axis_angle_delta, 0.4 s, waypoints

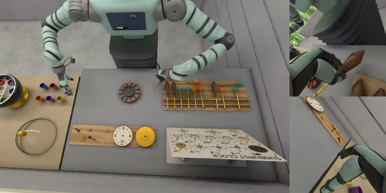R 380 -363 840, 0 -1 -100, 99 11 0, 81, tips 13 -10 103, 18 89 104, 3 90 105. L 303 190 806, 0 0 -100, 51 86 0, 12, tips 13 -27 104, 20 -53 105, 6 -51 105. Base. Camera 731 146 1619, -35 -7 -93, -4 100 -6

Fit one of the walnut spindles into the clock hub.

right position: 0.0 -0.1 0.0; rotation: 0.66 0.13 -0.74 0.7
left position: -2.1 -9.6 -1.0; rotation: -0.05 -0.03 -1.00 10.2; gripper: 0.0; thumb: 0.2 -1.5 -0.5; index: -0.1 0.7 -0.2; middle: -0.1 0.7 -0.3
base: 0.0 0.0 0.0
